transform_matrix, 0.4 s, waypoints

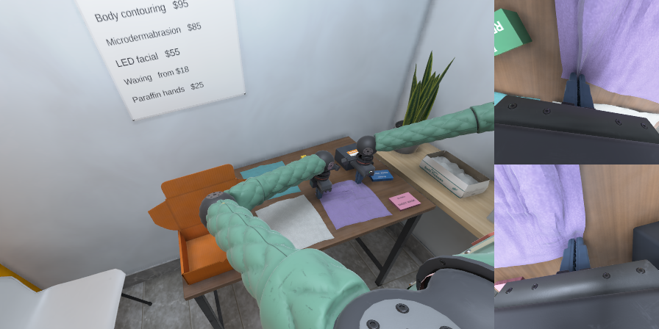R 690 -367 13, 0 0 -100, 99 -15 0, 2. L 699 -149 13, 0 0 -100, -99 15 0, 2. Base. Camera 100 354 856, 74 -22 -64, -38 -92 -12
right matrix: 0.151 0.989 -0.001 0.690 0.989 -0.151 0.001 -0.367 0.001 -0.002 -1.000 0.013; gripper: 0.002
left matrix: -0.147 -0.989 0.000 0.699 -0.989 0.147 -0.002 -0.149 0.002 -0.001 -1.000 0.013; gripper: 0.002
base: 0.000 0.000 0.000

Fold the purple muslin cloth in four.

right matrix: 0.151 0.989 0.010 0.689 0.989 -0.151 0.003 -0.367 0.005 0.009 -1.000 0.013
left matrix: -0.146 -0.989 0.010 0.698 -0.989 0.146 -0.001 -0.149 -0.001 -0.010 -1.000 0.011; gripper: 0.001
